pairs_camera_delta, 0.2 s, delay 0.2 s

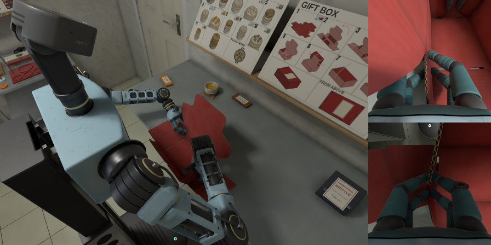R 76 227 944, 6 66 75, -57 -59 57, 0, tips 18 -7 131, 19 9 131, -19 7 131, -19 -8 131. L 7 44 1106, 54 84 -9, -82 49 -30, 0, tips 19 2 130, 19 -11 131, -19 -6 130, -19 8 130. Base. Camera 1703, -6 -66 -75

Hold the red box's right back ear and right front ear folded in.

R: position x=-3 y=-5 z=+7 grip=+1 thumb thumb_x=+0 thumb_y=+5 thumb_z=-3 index index_x=+0 index_y=-9 index_z=-4 middle middle_x=+0 middle_y=-8 middle_z=-5 ring ring_x=+0 ring_y=+8 ring_z=-4 | L: position x=-1 y=+6 z=+3 rotation rx=+0.0 ry=-0.4 rz=+0.5 grip=+1 thumb thumb_x=+0 thumb_y=-15 thumb_z=-8 index index_x=+0 index_y=+26 index_z=-14 middle middle_x=+0 middle_y=+21 middle_z=-12 ring ring_x=+0 ring_y=-21 ring_z=-12 | base forward=+0 left=+0 turn_left=+0.0
